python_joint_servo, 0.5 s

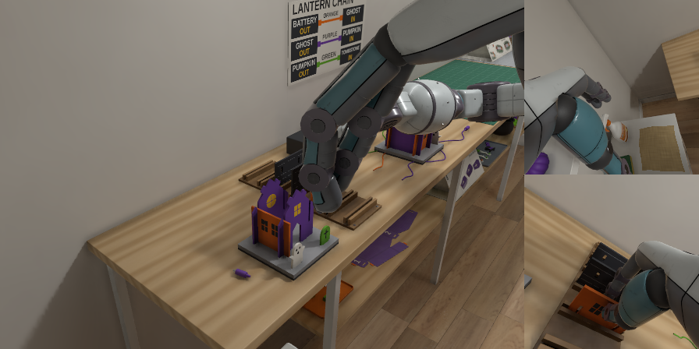R joints 78 52 -59 115 28 -89 76, 747 -266 98, 11 -5 -99, 91 -40 12, 2, tips 22 45 154, 30 68 155, 6 68 155. L joints 43 91 26 110 94 -97 21, 503 545 525, 0 0 -100, -100 0 0, 119, tips 21 14 152, 30 -130 154, 6 -130 154. Torso joints 471. Base. Camera 528 810 667, 31 -83 -47, -94 -34 -2
right.servo_j([1.363, 0.908, -1.036, 2.004, 0.489, -1.560, 1.322])
right.gripper.move(0.002)
right.move_thumb(0.022, 0.045, 0.154)
right.move_index(0.030, 0.068, 0.155)
right.move_middle(0.006, 0.068, 0.155)
left.servo_j([0.757, 1.585, 0.448, 1.928, 1.634, -1.698, 0.366])
left.gripper.move(0.119)
left.move_thumb(0.021, 0.014, 0.152)
left.move_index(0.030, -0.130, 0.154)
left.move_middle(0.006, -0.130, 0.154)
torso.move(0.471)
base.move(0.000, 0.000, 0.000)

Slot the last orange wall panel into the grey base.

right.servo_j([1.379, 0.907, -1.022, 2.013, 0.508, -1.583, 1.310])
right.gripper.move(0.000)
right.move_thumb(0.024, 0.064, 0.146)
right.move_index(0.029, 0.057, 0.150)
right.move_middle(0.006, 0.064, 0.152)
left.servo_j([0.758, 1.584, 0.449, 1.928, 1.633, -1.700, 0.366])
